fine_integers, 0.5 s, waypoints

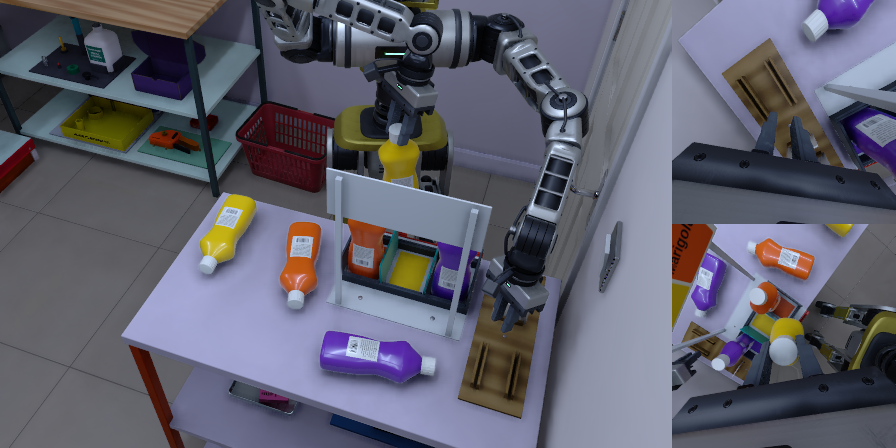R 340 -22 327, 8 -16 -98, -88 -47 1, 33. L 626 175 107, 11 -10 -99, -90 -43 -5, 20. Base. Camera 1347 -135 1103, -70 0 -72, -1 100 0
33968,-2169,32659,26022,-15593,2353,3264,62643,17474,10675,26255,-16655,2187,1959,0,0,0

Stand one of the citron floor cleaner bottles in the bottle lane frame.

41438,1641,32177,22228,-19162,2891,2266,62654,17460,10625,26253,-16655,2186,1959,-1,-2,0
